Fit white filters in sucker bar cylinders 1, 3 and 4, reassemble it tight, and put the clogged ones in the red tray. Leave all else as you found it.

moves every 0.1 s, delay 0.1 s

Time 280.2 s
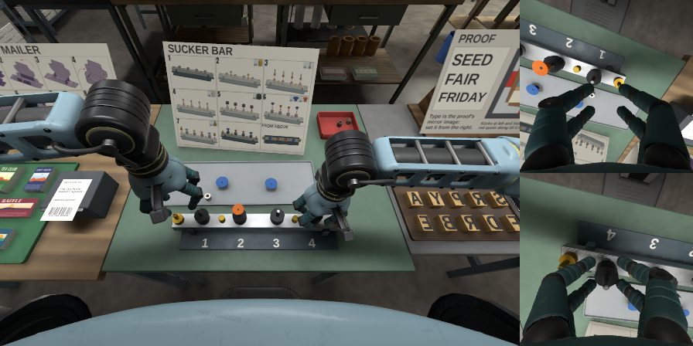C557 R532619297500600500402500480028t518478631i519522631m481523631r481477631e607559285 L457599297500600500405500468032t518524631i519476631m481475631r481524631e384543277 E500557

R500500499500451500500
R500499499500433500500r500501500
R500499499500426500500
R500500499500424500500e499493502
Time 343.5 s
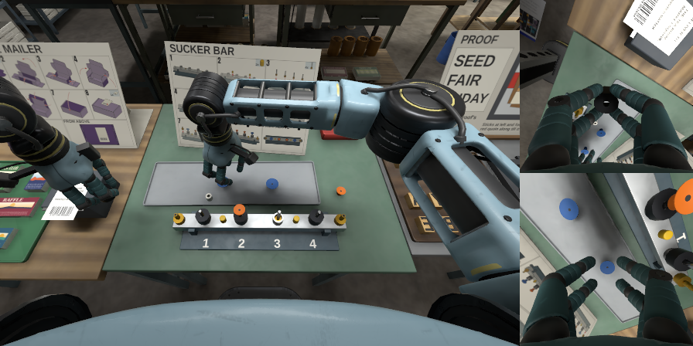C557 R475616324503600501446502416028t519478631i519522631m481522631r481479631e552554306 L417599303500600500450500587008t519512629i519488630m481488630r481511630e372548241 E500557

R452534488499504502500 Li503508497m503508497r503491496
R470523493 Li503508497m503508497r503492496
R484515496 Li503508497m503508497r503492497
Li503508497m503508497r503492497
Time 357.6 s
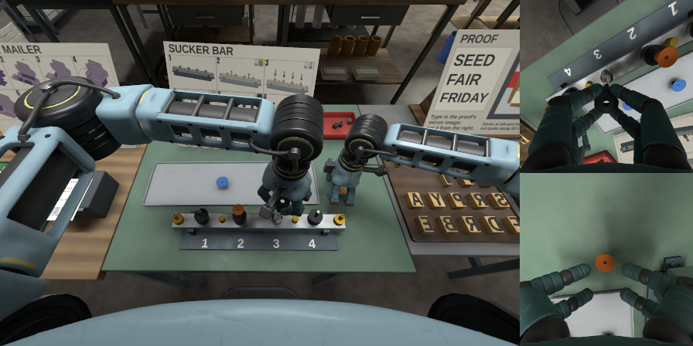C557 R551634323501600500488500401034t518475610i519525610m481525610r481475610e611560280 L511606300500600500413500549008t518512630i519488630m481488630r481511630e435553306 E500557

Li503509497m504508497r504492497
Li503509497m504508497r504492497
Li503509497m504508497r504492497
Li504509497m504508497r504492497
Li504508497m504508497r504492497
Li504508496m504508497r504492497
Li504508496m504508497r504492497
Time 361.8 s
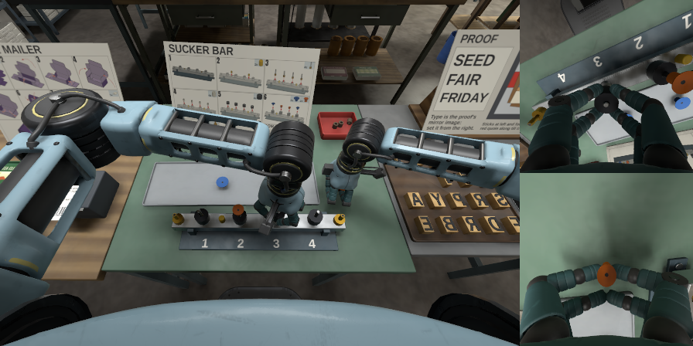C557 R551636323501600500488500401006t518489608i519512608m481507606r481493606e611561280 L509615297500600500409500540008t518512630i519488630m481489630r481512630e433557305 E500557

Rt500501500 Li504508497m504508497r504492497
Ri500498499m500502501r500498501 Li504508497m504508497r504492497
Rm500500501r500500501 Li504508497m504508497r504492497
Rt500502498i500497498m500499500r500501500 Li504508497m504508497r504492497
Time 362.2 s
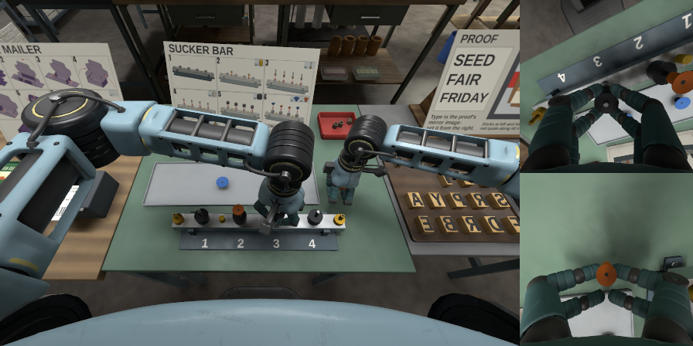C557 R551635323501600500488500401008t518488609i519512609m481510607r481490607e611561279 L509615297500600500409500540008t518512630i519488630m481489630r481512630e433557305 E500557

R499497499i500496498 L499501499i504508497m504508497r504492497
R499492499 L499506499i504508497m504508497r504492497
R499482498t500502499 L499510499i504508497m504508497r504491497
R499467496e504487498 L499511499i504508497m504508497r504491497
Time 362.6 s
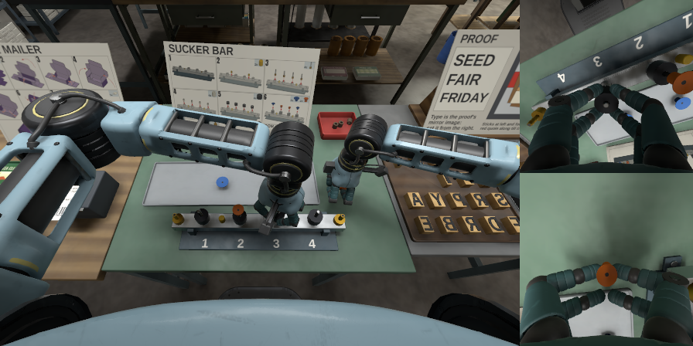C557 R551633323501600500488500401008t518489608i519512609m481509608r481491607e611560279 L509616297500600500409500540008t518512630i519488630m481489630r481512630e433558305 E500557

R500454488e507481494 L499509498501509500500i504508497m504508497r504491497
R502443476 L498505498501532500500i504508497m504508497r504492497
R504439464i500497498 L499502499500555500500i504508497m504508497r504492497
R506439455 L498500499500569500500t499495498i504510496m504510496r504490495
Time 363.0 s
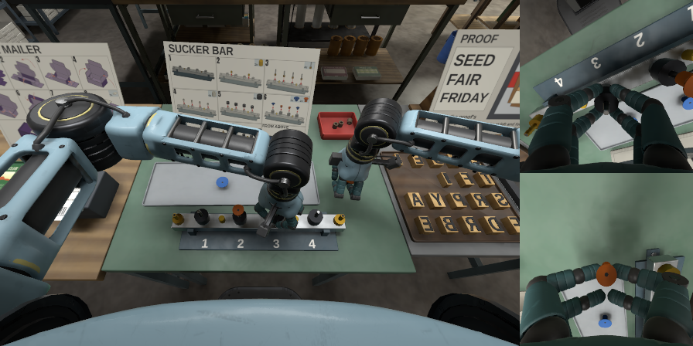C557 R551621319501600500488500401008t518488609i519512609m481509607r481491607e614555277 L509619297500600501414500551008t518512630i519488630m481488630r481511630e433558305 E500557

R506447454 L498500499500575500500t499494498i504512495m504511495r504488495
R505460463m500501500r500499500 L498500499500576500500t499493497i504513494m504513494r504487494
R502474475 L499500499500577500500i504513494m504513494r504487494
R500486486 L498500499500577500500i504513494m504512494r504487494
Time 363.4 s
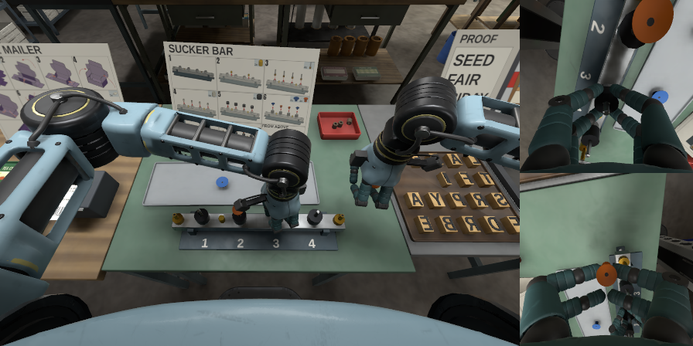C557 R553602306501600501488501401008t518488609i519512609m481509607r481491607e619550268 L509619298501600500479500598007t519512629i519488630m481489630r481511630e433556305 E500557

L498500499500577500500i504512495m504512495r504487494
Ri500496498m500499499r500501499 L499500499500577500500i504512495m504512495r504487494
L499500499501577500500i504512495m504512495r504487494
Rt500503498m500498499r500502499 L499500499501577500500i504512495m504512495r504487494
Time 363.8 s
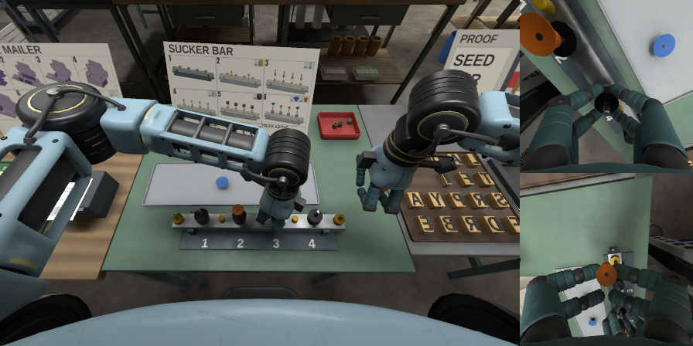C557 R554599302501600500488500401008t518488609i519512609m481510607r481490607e620549266 L509619297500600499563500577007t519511629i519489630m481489630r481511630e433555306 E500557

L499500499500577500500i504512495m504512495r504487494
Rm500499500r500501500 L499500499500577500500i504512495m504512495r504487494
L499500499500577500500i504512495m504512495r504487494
Rt500502499i500497498m500501501r500499501 L499500499500577500500i504512495m504512495r504487494
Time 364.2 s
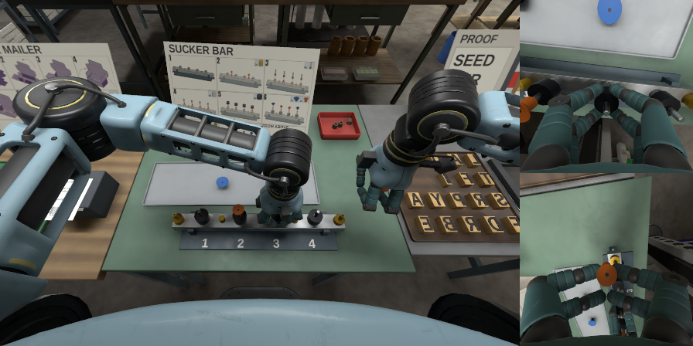C557 R554599302501600500488500401007t518489608i519512609m481508607r481492607e620549266 L509619297500600499600500499007t519511629i519488630m481489630r481511630e434553306 E500557

L499500499500577500500i504512495m504512495r504487494
L499500499500577500500i504512495m504512495r504487494
Rt500501500r500499501 L499500499500577500500i504512495m504512495r504487494
Rm500501500 L499500499500577500500i504512495m504512495r504487494
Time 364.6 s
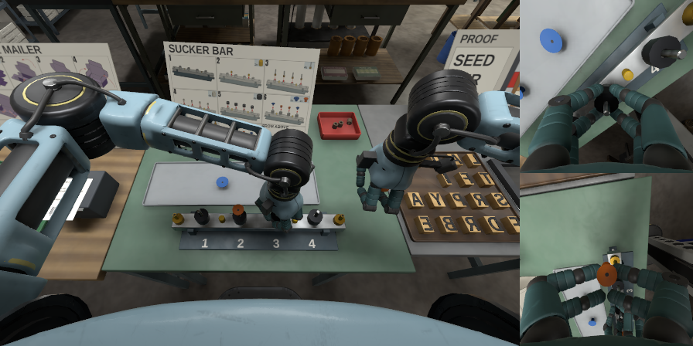C557 R554599302501600500488500401007t518489609i519512609m481509607r481491607e620549266 L509619297499600500561500421007t519511629i519488630m481489630r481511630e434551306 E500557

Rt500501499 L499500499500577500500i504512495m504512495r504487494
Ri500498499r500499500 L499500499500577500500i504512495m504512495r504487494
L499500499500577500500i504512495m504512495r504487494
Ri500497498r500500499 L499500499499577500500i504512495m504512495r504487494
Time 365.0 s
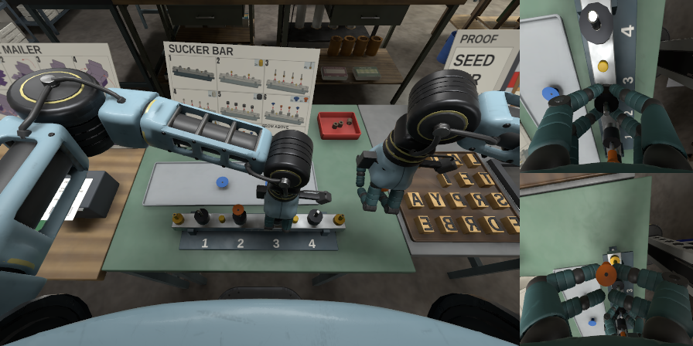C557 R554599302501600500488500401008t518488609i519512609m481510607r481491608e620549266 L509619297499600500477500403007t519511629i519488630m481489630r481511630e435550306 E500557

Rt500503498i500496497m500499499r500502499 L498500499499577500500i504512495m504512494r504487494
Ri500495497m500498499 L498500499500577500500i504512495m504512494r504487494
Rt500504498r500502499 L499500499500568500500t499496499i503508497m503507497r503492497
L499499499500545501500t500499500i500501500m500501500r500499500
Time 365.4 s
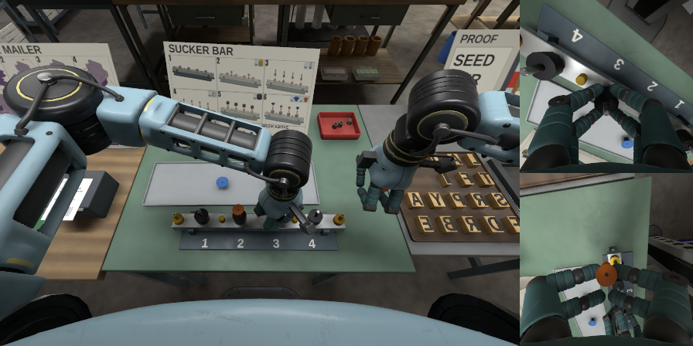C557 R554599302501600500488500401008t518488608i519512609m481509607r481491607e620549266 L509619297500600500409500458007t519511629i519488630m481489630r481511630e434549306 E500557

Rt500503499 L499499499500522501500t500502500i500498500m500498500r500502500
Rt500502499i500496498r500499500 Lt500504500i500496500m500496500r500504500
Ri500497499m500501501r500499501 Lt500507500i500494500m500493500r500507500
Rt500501499i500498499m500502501r500498501 Lt500509501i500492500m500491501r500509500
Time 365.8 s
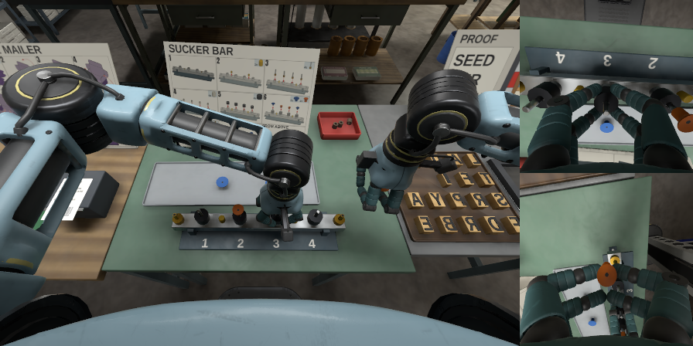C557 R554599302501600500488500401007t519489609i519512609m481508607r481492607e620549266 L509619298499600500400499496012t519513630i519486630m481487630r481513630e435549306 E500557

Rt500501500 Lt500508501i500492500m500491501r500509500
Rm500502501r500498501 L499499499t500503501i500496501m500495501r500504501
Ri500497498m500501500r500499500 L499499499500499499500m500499501
Rt500502499 L499499499500480499500m500501500
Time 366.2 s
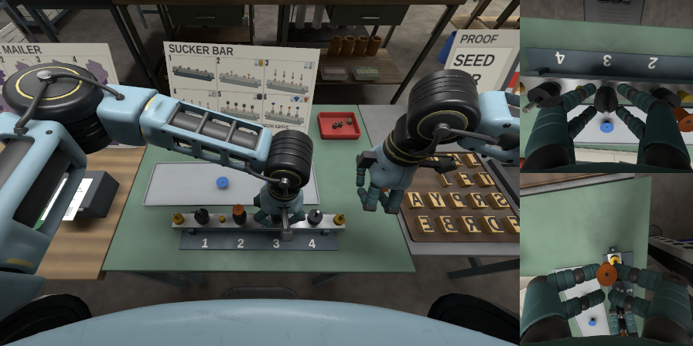C557 R554599302501600500488500401008t519488609i519512609m481510607r481490608e620549266 L509619297499600500400499496028t519522631i519478631m481478631r481522631e435549306 E500557

Rr500501500 L499499499500456500500i500501500m500501500
Rt500502498m500499500 L499500499500436500500
Ri500496498 L499500499500427500500e501501501
L499500499501424500500
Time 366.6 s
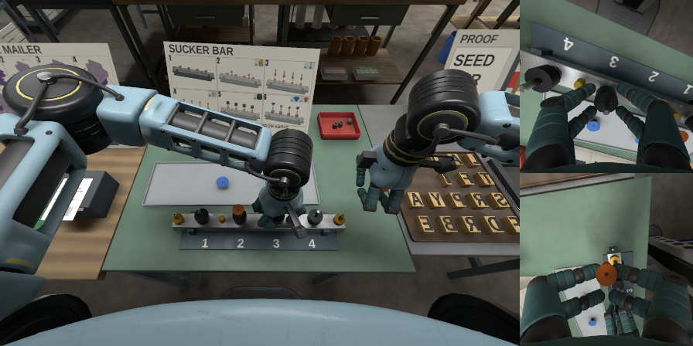C557 R554599302501600500488500401008t519488609i519512609m481510607r481491608e620549266 L509619298499600500409499458027t519521631i519478631m481478631r481522631e435549306 E500557

L499499499501423500500
L499499499501423500500
L499499499500423499500
L499500499500423499500
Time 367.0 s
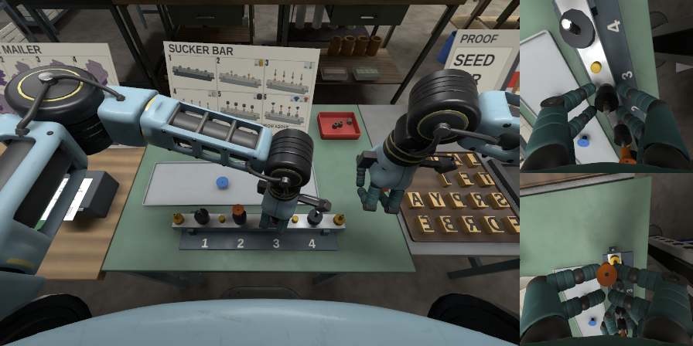C557 R554599302501600500488500401008t519488609i519512609m481509607r481491608e620549266 L509619298499600500487500401027t519521631i519478631m481478631r481522631e435550306 E500557

L499500499500423499500
L499500499500423500500
L499499499501423500500
L499499499501423500500e500500500
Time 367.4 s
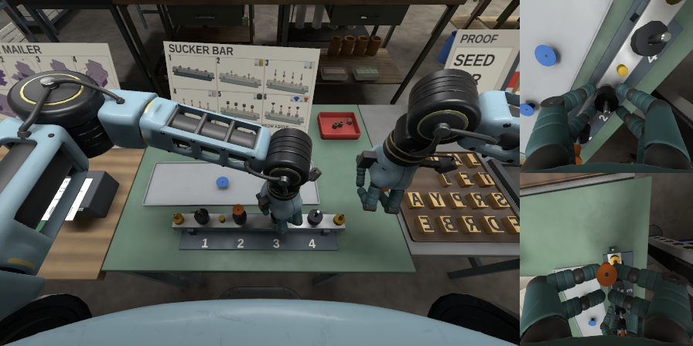C557 R554599302501600500488500401008t519488609i519512609m481509607r481491608e620549266 L509619297500600499561499421027t519521631i519478631m481478631r481522631e434551306 E500557

L499499499501423500500
L499500499500423500500
L499500499500423500500
L499500499500423500500
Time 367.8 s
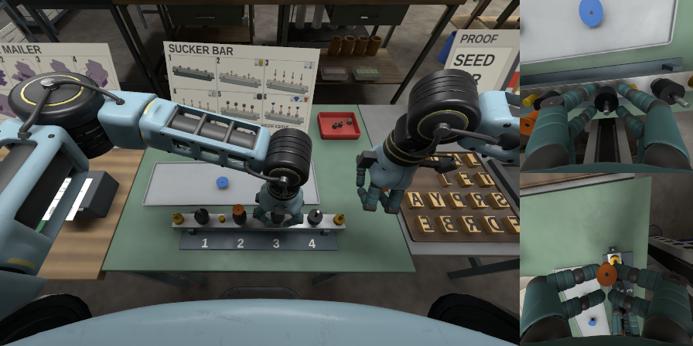C557 R554599302501600500488500401008t519488609i519512609m481509607r481491608e620549266 L509619298500600500600500509027t519521631i519478631m481478631r481522631e434552306 E500557

L499499498500423500500t500497500i500504500m500504500r500496500
L499499498500423500500t500496500i500505500m500505500r500494500
L499499499500423500500t500496500i500505500m500505500
L499500499500423500500t500496500i500505500m500505500r500494500
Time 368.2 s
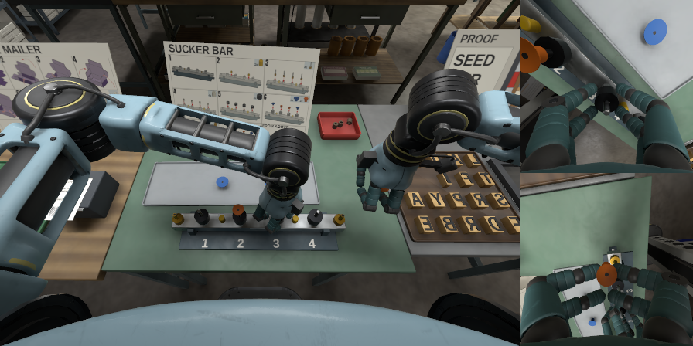C557 R554599302501600500488500401008t519488609i519512609m481509607r481491608e620549266 L509619297500600500564500577022t519519631i519481631m481481631r481519631e433554306 E500557

L499500499501423500500t500496500i500505500m500505500
L499500499501423500500t500499500i500502499m500502499r500497499
L499499499500426500500t500497498i500506497m500507497r500493497
L499499499500463500500t500493497i500512495m500512495r500487494
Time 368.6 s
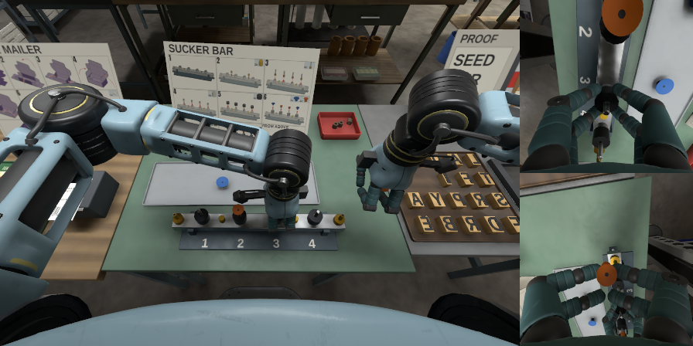C557 R554599302501600500488500401008t519488609i519512609m481509607r481491608e620549266 L509619297500600500479500598013t519515631i519486631m481485631r481514631e433556305 E500557

L498499499500512500500t500491497i500515494m500515494r500484493
L498499499500551500500t500494498i500512495m500511495r500487494
L498499499500570500500t499497499i500510496m500509497r500489496
L498499499500576500500t499496499i500511496m500510496r500488495
